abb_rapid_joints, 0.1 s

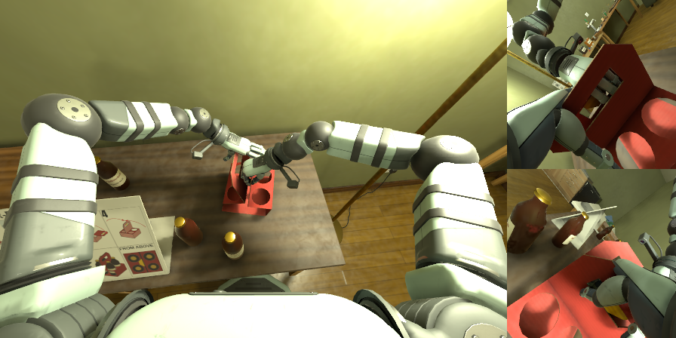R joints 87 32 78 100 37 -12 -111, 445 7 157, 1 11 -99, -2 99 11, 0, tips 14 35 104, 19 44 105, 4 43 105, -11 41 101. L joints 106 19 36 79 -11 -43 -98, 511 27 174, -1 -20 -98, 21 96 -20, 81, tips 13 29 91, 18 -108 91, 3 -108 93, -11 -108 89. Torso joints 795. Base. Head 0 57. Camera 125 0 734, 54 0 -84, 0 -100 0
T_ROB_R: MoveAbsJ [87.2,31.9,78.2,99.8,36.7,-11.8,-111.0], vmax, fine, tool0;
T_ROB_R: g_MoveTo 0.0;
T_ROB_R: Set_thumb [13.5,35.1,103.9];
T_ROB_R: Set_index [18.7,44.2,105.4];
T_ROB_R: Set_middle [4.0,42.8,105.4];
T_ROB_R: Set_ring [-10.9,41.0,101.0];
T_ROB_L: MoveAbsJ [106.4,18.7,35.6,79.3,-10.6,-42.9,-98.1], vmax, fine, tool0;
T_ROB_L: g_MoveTo 80.6;
T_ROB_L: Set_thumb [12.6,28.8,91.4];
T_ROB_L: Set_index [17.8,-108.2,91.1];
T_ROB_L: Set_middle [3.2,-108.1,92.7];
T_ROB_L: Set_ring [-10.8,-108.3,89.3];
Set_torso [794.8];
Set_base [0.0,0.0,0.0];
Set_head [-0.1,57.2];

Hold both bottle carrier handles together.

T_ROB_R: MoveAbsJ [87.3,32.2,78.3,100.0,36.7,-11.9,-111.0], vmax, fine, tool0;
T_ROB_R: Set_thumb [13.5,40.1,101.9];
T_ROB_R: Set_index [17.7,41.2,104.4];
T_ROB_R: Set_middle [4.0,41.8,104.4];
T_ROB_R: Set_ring [-10.9,40.0,101.0];
T_ROB_L: MoveAbsJ [106.1,18.8,35.6,79.2,-10.7,-42.9,-98.3], vmax, fine, tool0;
T_ROB_L: Set_thumb [12.6,27.8,92.4];
T_ROB_L: Set_index [16.8,-108.2,91.1];
T_ROB_L: Set_middle [3.2,-107.1,93.7];
T_ROB_L: Set_ring [-10.8,-108.3,90.3];
Set_base [0.0,0.1,0.0];
